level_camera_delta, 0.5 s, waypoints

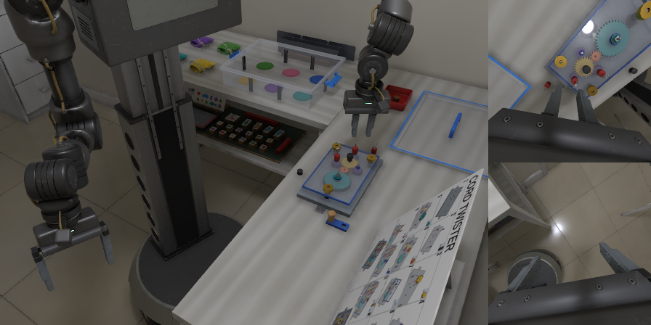R -363 694 503, 4 97 -26, -80 -12 -58, 110. L 296 684 933, 0 100 -1, -100 0 5, 28. Base. Camera 789, -3 64 77, 100 4 0

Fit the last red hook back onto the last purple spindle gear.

R500500500500500500500 L551523532501398500500 B500500499
